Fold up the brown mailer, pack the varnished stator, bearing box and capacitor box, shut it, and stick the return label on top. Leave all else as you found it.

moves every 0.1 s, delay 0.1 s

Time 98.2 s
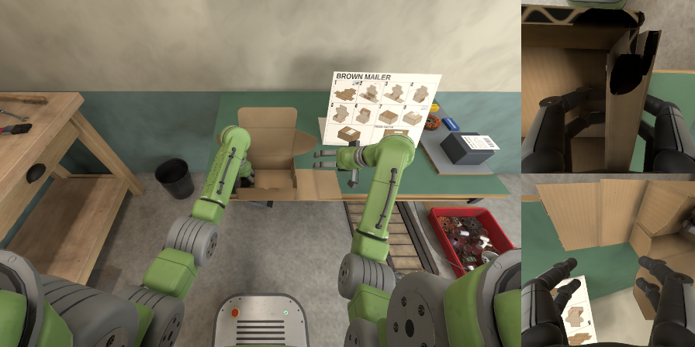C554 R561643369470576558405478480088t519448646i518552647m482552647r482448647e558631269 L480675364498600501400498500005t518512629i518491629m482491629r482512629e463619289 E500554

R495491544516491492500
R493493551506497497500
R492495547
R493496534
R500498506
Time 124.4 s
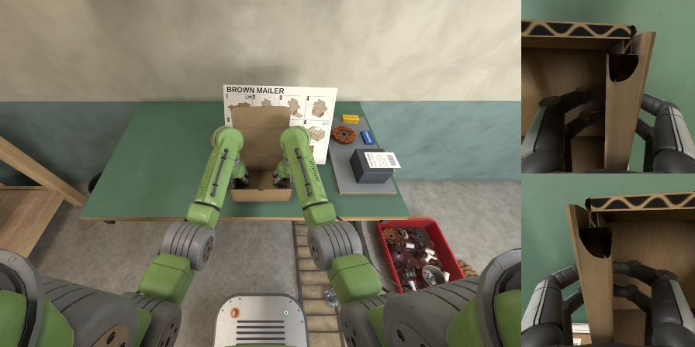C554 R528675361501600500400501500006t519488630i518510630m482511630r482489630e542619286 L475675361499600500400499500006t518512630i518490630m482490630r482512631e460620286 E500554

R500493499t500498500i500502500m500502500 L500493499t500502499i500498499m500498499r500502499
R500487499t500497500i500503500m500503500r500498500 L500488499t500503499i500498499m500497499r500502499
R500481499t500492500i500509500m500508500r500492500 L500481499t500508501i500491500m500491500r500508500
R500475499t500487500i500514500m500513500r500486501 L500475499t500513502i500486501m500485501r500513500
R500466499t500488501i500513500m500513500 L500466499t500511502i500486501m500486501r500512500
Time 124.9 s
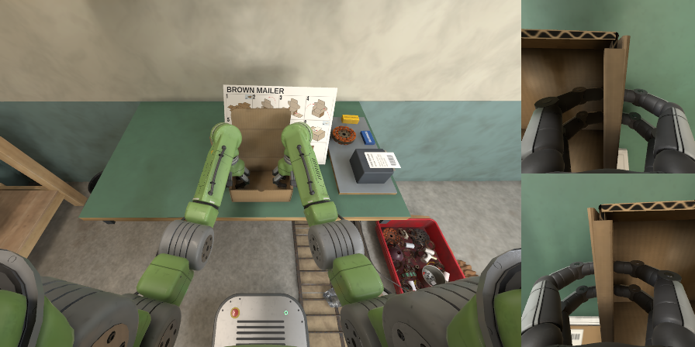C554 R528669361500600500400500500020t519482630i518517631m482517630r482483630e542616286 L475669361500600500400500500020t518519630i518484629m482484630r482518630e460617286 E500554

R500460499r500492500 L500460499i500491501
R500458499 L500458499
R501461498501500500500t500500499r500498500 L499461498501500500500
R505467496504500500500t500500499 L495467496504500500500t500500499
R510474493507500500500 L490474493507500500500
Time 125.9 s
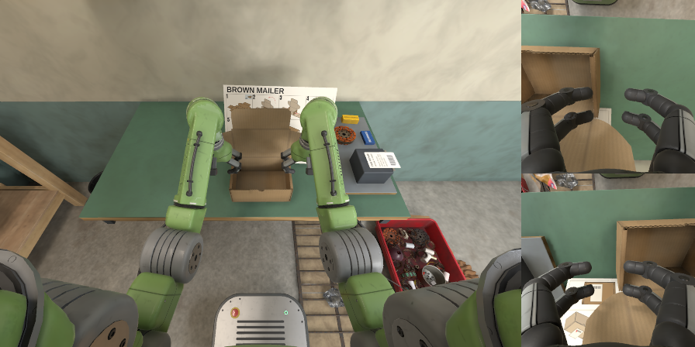C554 R535641358499599514400499500040t519472630i518528631m482528630r482472631e546609279 L468641358500599514400500499040t518528630i518472631m482472630r482528630e457609279 E500554

L500501501
hold
hold
R499498497501500500500 L500498497
hold
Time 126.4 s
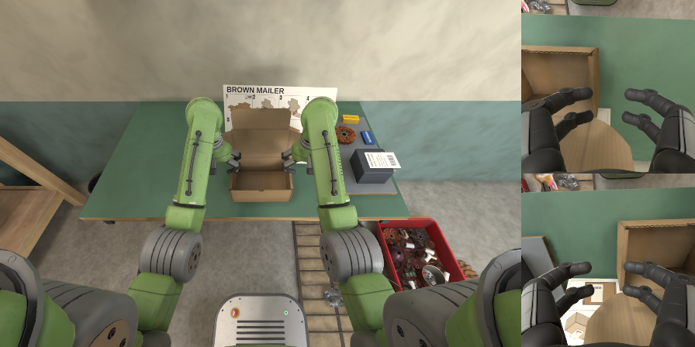C554 R535642357500599514400500500040t519472630i518528631m482528630r482472631e546609278 L468642357500599513400500499040t518528630i518472631m482472630r482528630e457609278 E500554

hold
hold
Lr500500501
Lt500505506i500494506m500495506r500506506
L500499498t500516513i500480514m500481514r500520514
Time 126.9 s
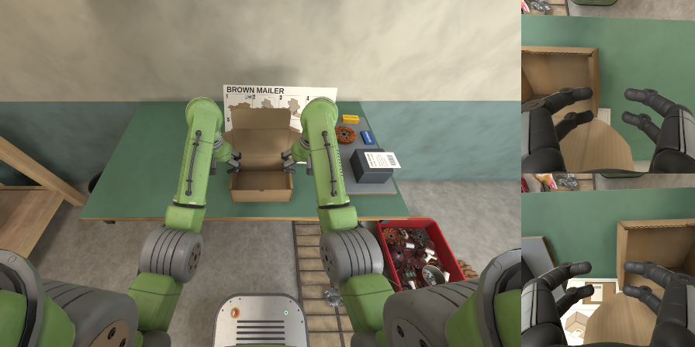C554 R535642357500599514400500500040t519472630i518528631m482528630r482472631e546609278 L468642357500599513400500499040t518528631i518472631m482472631r482528631e457609278 E500554

Lt500531516i500465516m500465516r500535516
Lt500535510i500462509m500462509r500538509
Lt500527503i500475502r500525502
Lt500515499i500488499m500488499r500511499
hold
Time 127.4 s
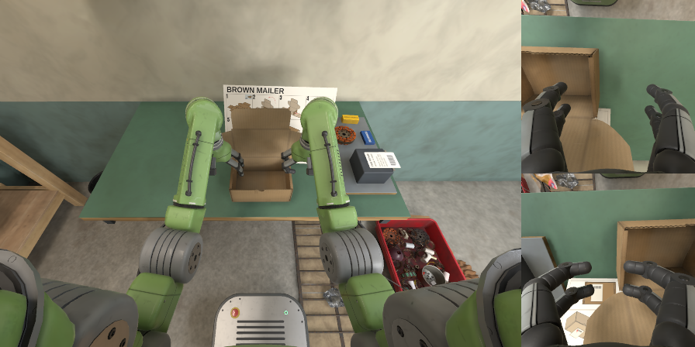C554 R535642357500599514400500500040t519472630i518528631m482528630r482472631e546609278 L468642357500599513400500499126t518570648i518428647m482428647r482572647e457609278 E500554

Li500499500m500499500
hold
Rt500495506i500506506m500506506r500494506
Rt500485512i500520514m500520514r500480514
Rt500469516i500535516m500535516r500465516
Rt500465510i500538509m500537509r500463509
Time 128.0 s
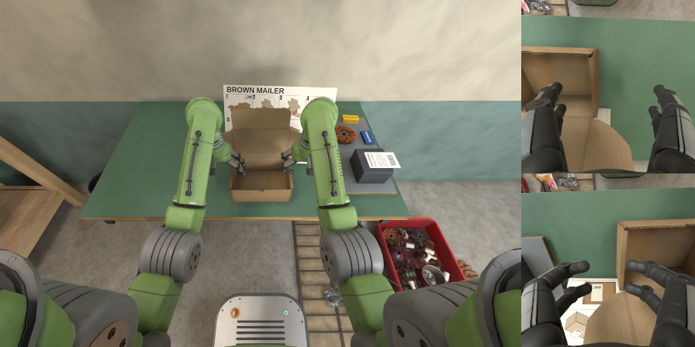C554 R535642357500599514400500500065t519461640i518541642m482542641r482458642e546609278 L468642357500599513400500499126t518574647i518426647m482426647r482574646e457609278 E500554

Rt500472503i500525502
Rt500485499i500511499m500512499r500489499
hold
Rm500501500
R502499500499500499500 L498500500
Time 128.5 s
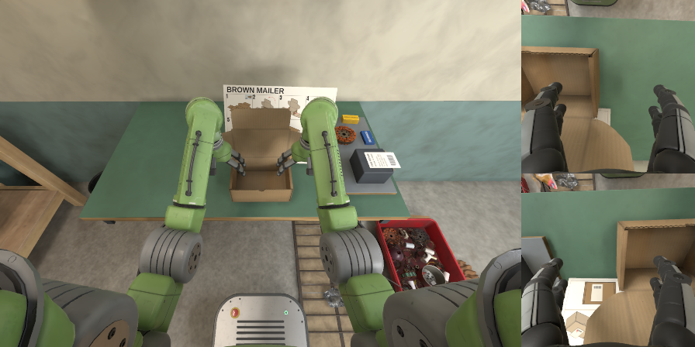C554 R535642357500599514400500500126t519426646i518574647m482574646r482426647e546609278 L468642357500599513400500499126t518574647i518426647m482426647r482574646e457609278 E500554

R513500504497500498500 L488501503497500502500
R523502509494500496500 L478502507494500505500
R526504510493500494500 L476503509493500506500
R521504509493500494500e501496512 L480504508493499506500e498486517
R513505504494500495500 L488505504494499505500
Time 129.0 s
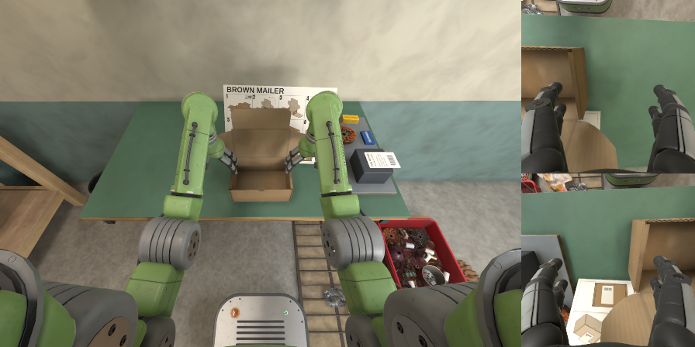C554 R545644361507600505400507500126t519426646i518574647m482574646r482426647e547606285 L459644360493600504400493499126t518574647i518426647m482426647r482574646e456605284 E500554

R506505501495500496500 L494505500496500504500
R502507499 L498507498498500502500
R500507498 L500507499
R500508498 L500508499
R500508499 L500508499
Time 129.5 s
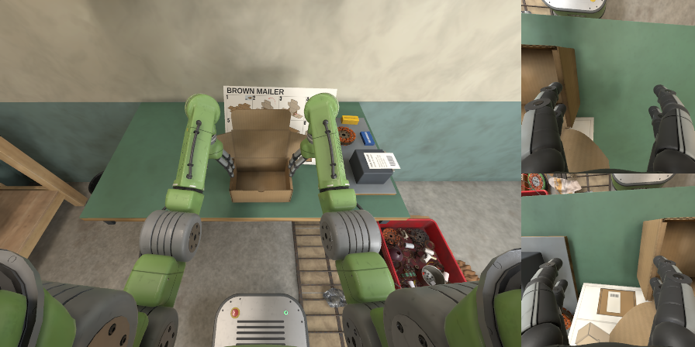C554 R546648361510599500401510499126t519426646i518574647m482574646r482426647e547607287 L457648361490599500401490499126t518574647i518426647m482426647r482574646e456606286 E500554

R500508500 L500508499
R500508499 L500509499
R500511499 L500511499
R500513499 L500513499i500502501m500502501
L500513499
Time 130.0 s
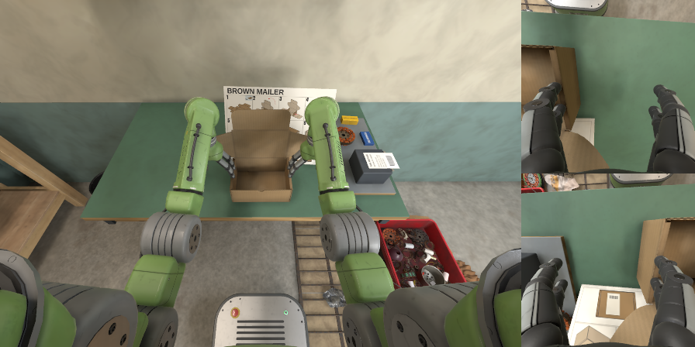C554 R546650363508600501400508499126t519426646i518575646m482575646r482426647e547609289 L457650362492600501400492499126t518574647i518424646m482425646r482574646e456608288 E500554

Li500503501
Ri500498501m500498501 Lm500503501
Li500504501
R499509499t500504500i500495501m500495501r500503500 L500509499t500497500i500506501m500505501r500497500
R499502499t500506500i500493501m500493501r500505500 L500503499t500492500i500511501m500510501r500491500
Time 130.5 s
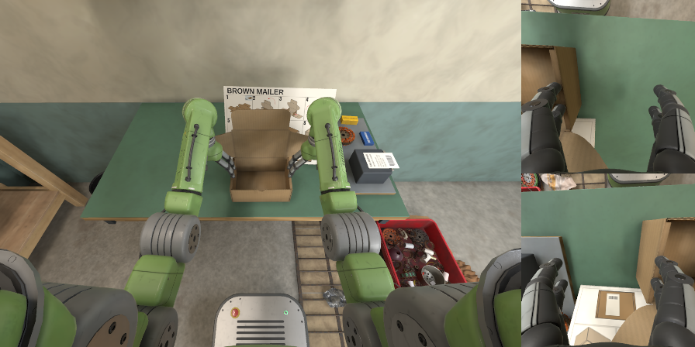C554 R546650363506600501400506499126t519427647i518575646m482575646r482427647e548609289 L457650362494600501400494499126t518573647i518425645m482425646r482573647e455608288 E500554

R500493499i500493501r500505500 L500495499t500489500i500515501m500514501r500488500
R500487499t500501500i500496501m500497501r500501500 L498485498501500503500t500490500i500516502m500515501r500489500
R502484499500498496500t500506502i500486504m500486504r500511503 L491476495504500501500t500492500m500514501r500489500
R507486498502487497500t500516503i500473505m500473505r500525504 L471470486509500496500t500495500i500498501m500497501r500489500
R514489500503474497500t500524503i500464503m500464503r500536503 L452470479512501492500t500496500i500494500m500493500r500489500
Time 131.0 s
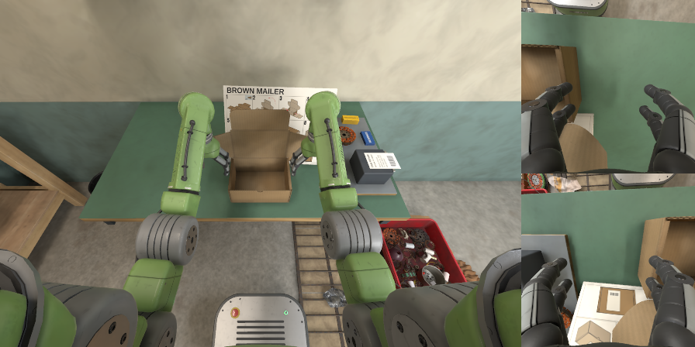C554 R547645361510599501401510492104t519438648i518559649m482559650r482442649e547606286 L453642358494600506400494499103t518558647i518440647m482440647r482555647e453605281 E500554

R526493503503467497500t500496499i500505498m500505498r500495498 L446477486509501494500t500495500r500489500
R537495507503466497500t500486497i500521496m500520496r500479496 L450485500t500493500r500488500
R548497511503466498500i500524496 L456492515t500492500r500490500
R553498514503466498500m500511497 L461494523t500493500r500495500
R555497514503466497500 L470495524r500497500
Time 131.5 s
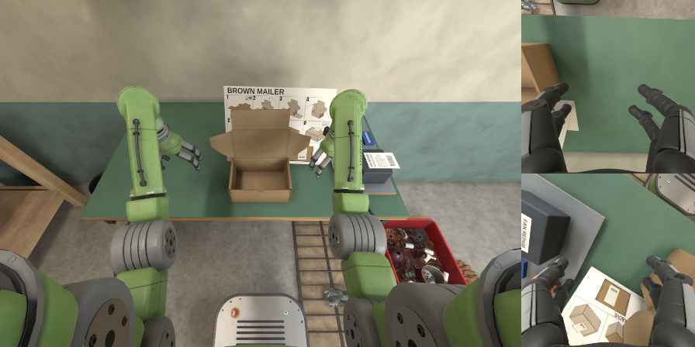C554 R567643366509599513422515439116t519434647i518566647m482565647r482434647e555613289 L429634361500599514400500500098t518548647i518435647m482434647r482540647e444603283 E500554

R553496512503466497500e514507507 L479496519t500497500e489497523
R547495511502469498500 L490498510t500497500
R541496511500473498500 Lt500496500
R536496514497479499500
R532498515495485499500 Lt500497500
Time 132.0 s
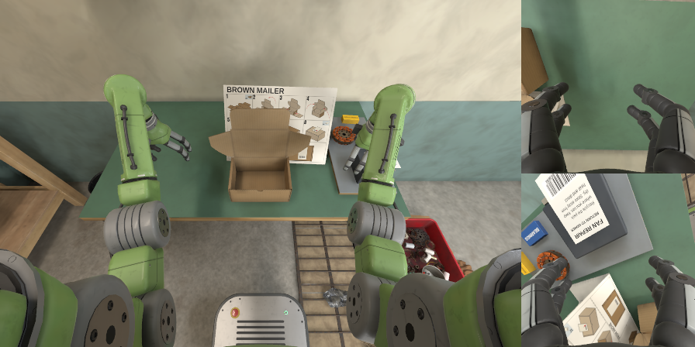C554 R590640374504599516462516409118t519433647i518567647m482567647r482433647e567611297 L423633366500599514400500499092t518543647i518435647m482434647r482539647e441601289 E500554

R527497515495489499500 L500500500
R521498512495491499500 Lt500498500
R511498506497494499500
hold
Lt500499500
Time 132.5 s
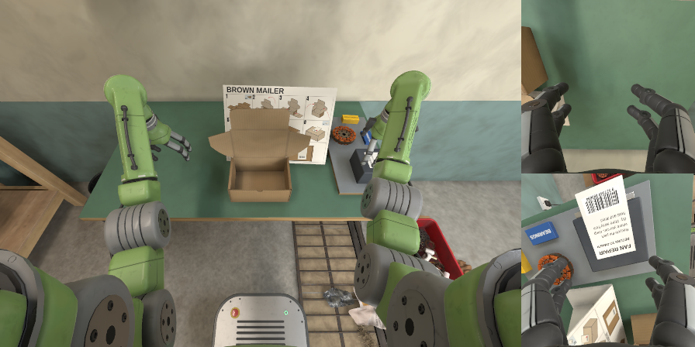C554 R599640378503600509475510404118t519433647i518567647m482567647r482433647e572604304 L423633366499599514400499499090t518541647i518435647m482434647r482539647e440602288 E500554

hold
hold
Lt500499500
R500500501 L500500500t500510499i500501500m500501500r500499499
R499501501 L500501500t500502500i500514503m500514503r500487498
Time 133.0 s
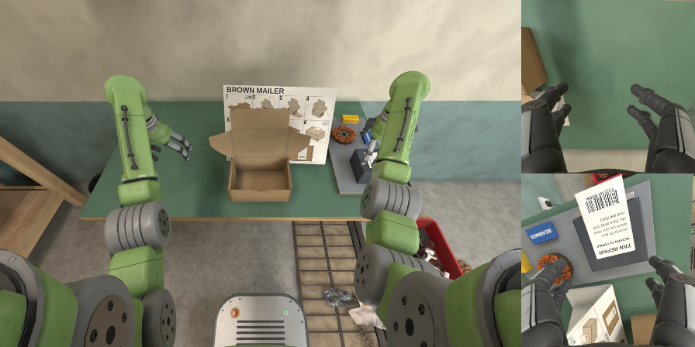C554 R599640379503599510475510404118t519433647i518567647m482567647r482433647e572604304 L423633366499599514400500499091t518542647i518435647m482434647r482538647e440602289 E500554

Lt500505500i500504500m500504500r500499500
Lt500496500i500507499m500507499r500503501
L500499499t500495500i500507498m500507498r500506501
R500499499 Li500509499m500510499
Lt500496500i500511500m500512500
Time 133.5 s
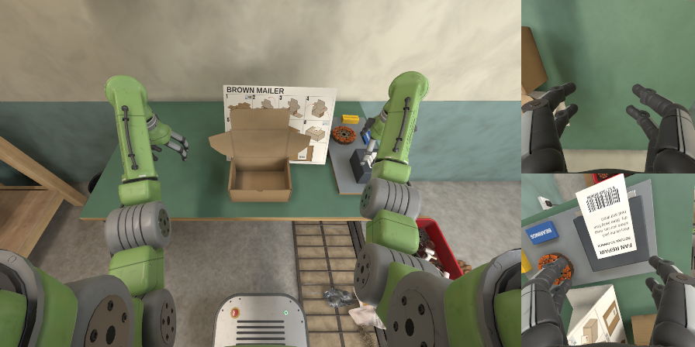C554 R599640379503599510475510404118t519433647i518567647m482567647r482433647e572604304 L423633367499599514400500499076t518540647i518448646m482448646r482537647e440602289 E500554

Li500512500m500513500 B504500500
Re499495498 Lt500497499i500506500m500506500r500494499 B512501500
Lt500485497i500520498m500519498r500479496 B523501500
Lt500501500i500503500m500503500r500501500 B533501500
Lt500504501i500501500m500501500 B542501501
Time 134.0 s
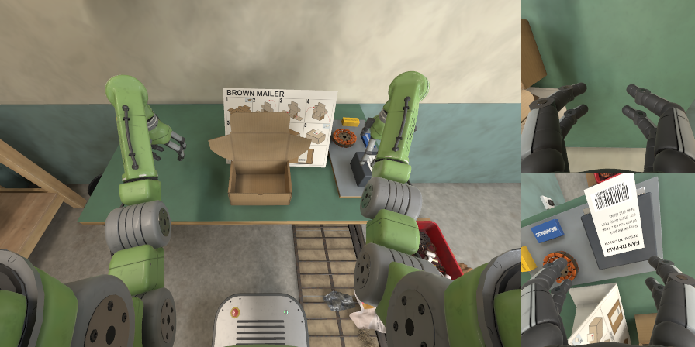C554 R599640380503599510475511404118t519433647i518567647m482567647r482433647e572603305 L423633368499599515400500499049t518530645i518465646m482465646r482526645e440602290 E500554

B548501501
B551501501
Lt500501500r500502500 B551502500
B548502500
Re499496498 B543501500
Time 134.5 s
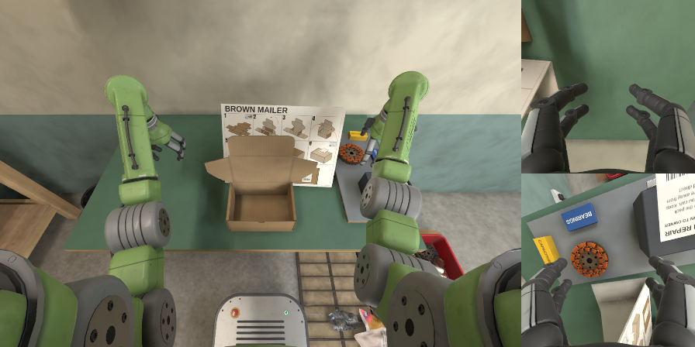C554 R599640379503599510475510404118t519433647i518567647m482567647r482433647e572603303 L423633366499599514400499499059t518538647i518462646m482462646r482537646e440602288 E500554

B537501501
B529501500
B518501500
hold
hold
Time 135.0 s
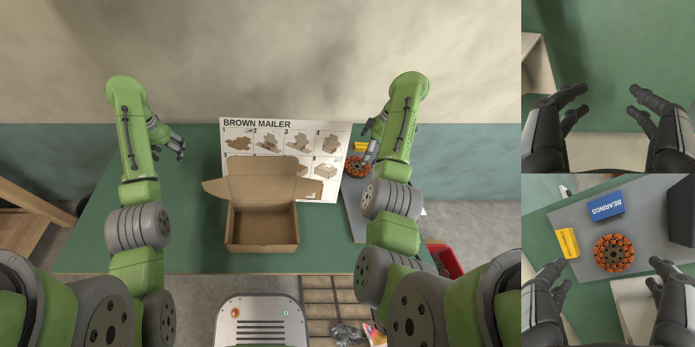C555 R599641378503600509475510404118t519433647i518567647m482567647r482433647e572603302 L423634366499599514400500499060t518538647i518462646m482462646r482537646e441602286 E500554

hold
hold
hold
hold
hold
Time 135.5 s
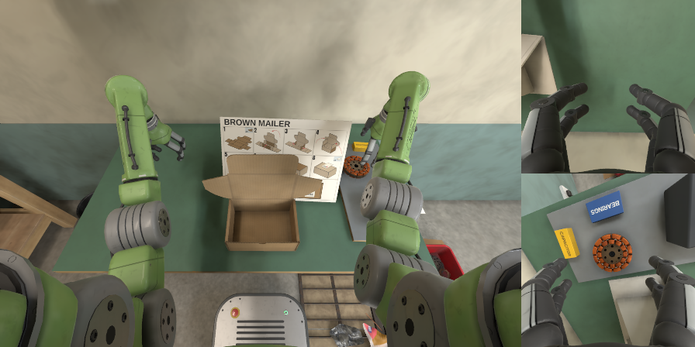C554 R599640379503599510475510404118t519433647i518567647m482567647r482433647e572603304 L423633367499599514400500499060t518538647i518462646m482462646r482537646e440602289 E500554

hold
hold
R499512497498500501500
R499526498495500502500
R499533499493500502500
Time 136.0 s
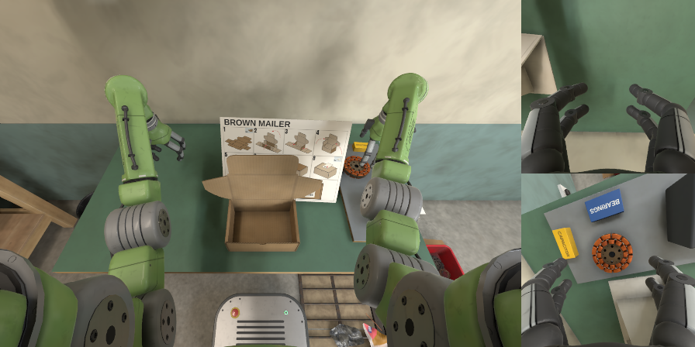C554 R598645379502600506475507403118t519433647i518567647m482567647r482433647e572604305 L423633367499599514400500499060t518538647i518462646m482462646r482537646e441602289 E500554

R500529500494501502500
R500526499
R500524498499500500500
R500523497
R499521498
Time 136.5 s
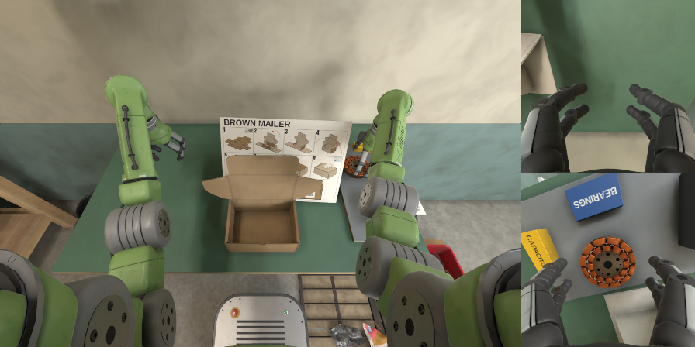C554 R599660378500600500475500403118t519433647i518567647m482567647r482433647e573607306 L423633367499599514400500499060t518538647i518462646m482462646r482537646e440602289 E500554

R499519499
R499515500
R500509499
hold
hold
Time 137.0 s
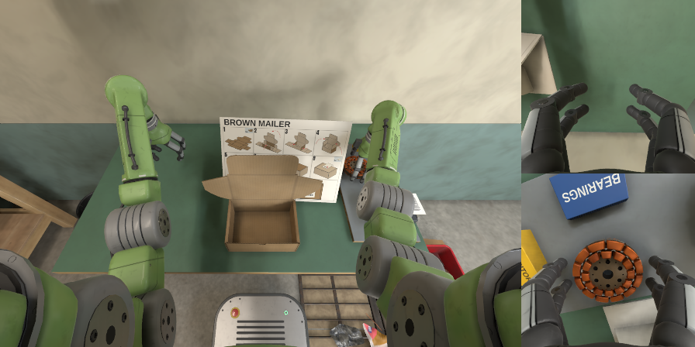C554 R598666378500600500475500403118t519433647i518567647m482567647r482433647e573609305 L423633367499599514400500499060t518538647i518462646m482462646r482537646e440602289 E500554

hold
hold
hold
R500498499
hold
hold
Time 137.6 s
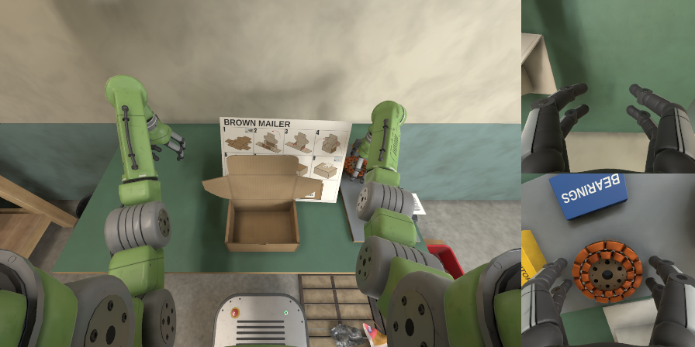C554 R599666378500600500475500403118t519433647i518567647m482567647r482433647e573609305 L423633367499599514400500499060t518538647i518462646m482462646r482537646e440602289 E500554

hold
Rt500506500i500495500m500494500r500505500
Rt500512500i500489500m500489500r500511500
Rt500512500i500489500m500488500r500511500
Ri500489500m500488500r500511500
Rt500504500i500489500m500490500r500499500
Rt500491500i500495500m500500501
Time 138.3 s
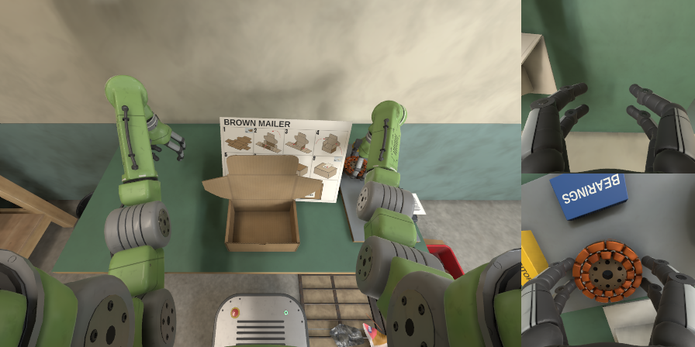C554 R599666378500600500475500403093t519445647i518554647m482554646r482443647e573609305 L423633367499599514400500499060t518538647i518462646m482462646r482537646e440602289 E500554

Rt500499501i500493501m500491501r500510501
Rt500512501i500477499m500475499r500528500
Rt500527500i500461495m500460494r500543496
Rt500526499i500458493m500457492r500546494
Rt500524499r500546494
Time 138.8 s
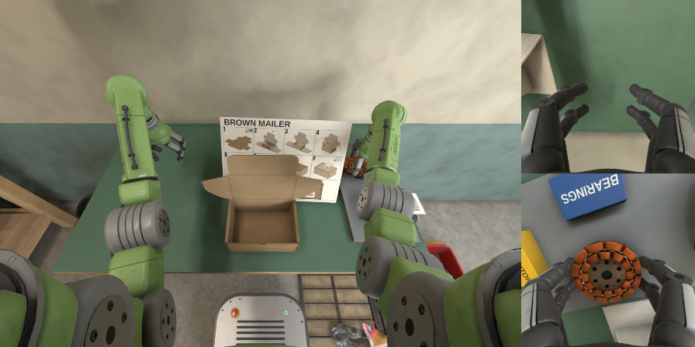C554 R599666378500600500475500403087t519447648i518550647m482551647r482444647e573609306 L423633367499599514400500499060t518538647i518462646m482462646r482537646e440602289 E500554

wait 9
R499498499
R499497499
R499493499
R499486499
R500476499
R500468499
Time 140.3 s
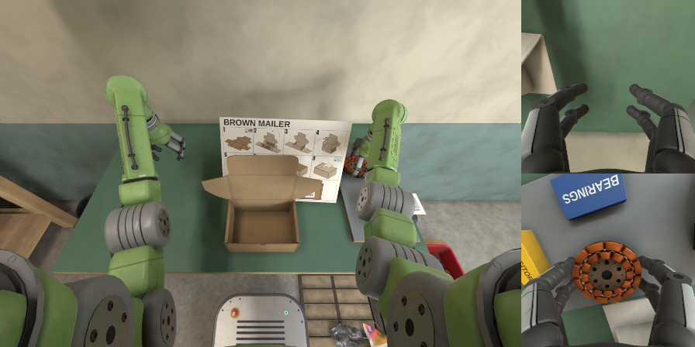C554 R598663378500600500475500403087t520447648i518550647m482551647r482444647e572608305 L423633367499599514400499499060t518538647i518462646m482462646r482537646e440602288 E500554

R500462498501500500500
R499462498503500499500
R499463498504500498500
R499466498505500498500
R499470498505500499500
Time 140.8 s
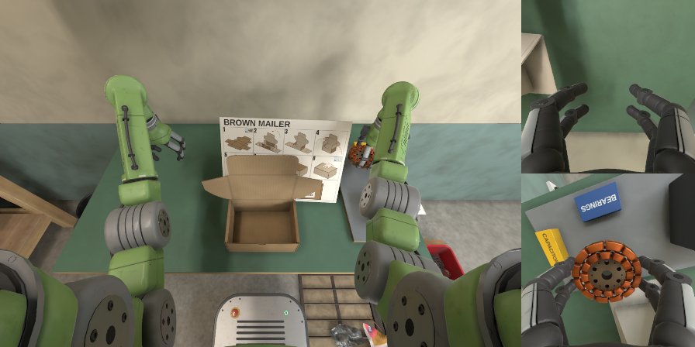C554 R598646378502600505475505403087t520447648i518550647m482551647r482444647e572603304 L423633367499599514400499499060t518538647i518462646m482462646r482537646e440602288 E500554

R499477498504500499500
R499484498503500499500
hold
hold
hold
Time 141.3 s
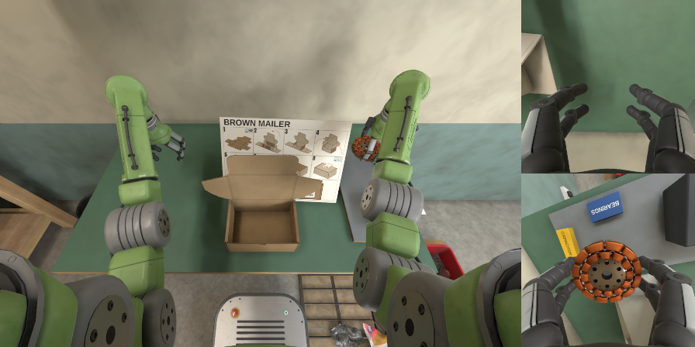C554 R598639378504599510475511404087t520447648i518550647m482551647r482444647e572602303 L423633367499599514400499499060t518538647i518462646m482462646r482537646e440602289 E500554

B496500500
B485500500
Rt498523499i501459493m501457493r501546494 B470500500
Ri501460493m501457493r501546494 B455500499
Ri501460493m501457492r501545494 B445500499
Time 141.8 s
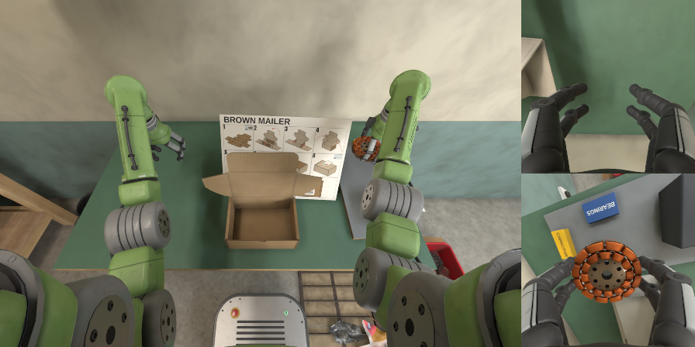C555 R598640377504599509475510404087t519447648i518550647m482551647r482444647e571602299 L423634365499599513400499499060t518538647i518462646m482462646r482537646e440601285 E500554

Ri501460493m501457492r501545494 B440500499
Ri501460493m501457492r501545494 B442500499
Ri501460493m501457493r501545494 B449500499
Ri501460493m501457493r501545494 B462500500
Ri501460493m501457493r501545494 B478500500
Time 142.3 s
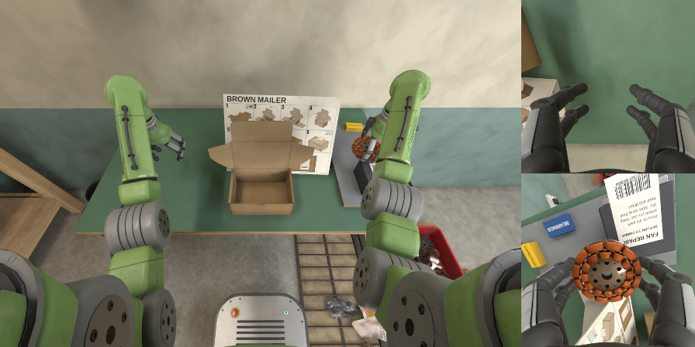C554 R598638379504599511475511404087t519447648i518550647m482551647r482444647e572602304 L423633368499599514400499499060t518538647i518462646m482462646r482537646e440602290 E500554

Ri501460493m501457493r501546494
Ri501460493m501457493r501546494
Ri501460493m501457492r501545494
Ri501460493m501457492r501545494
Ri501460493m501457492r501545494
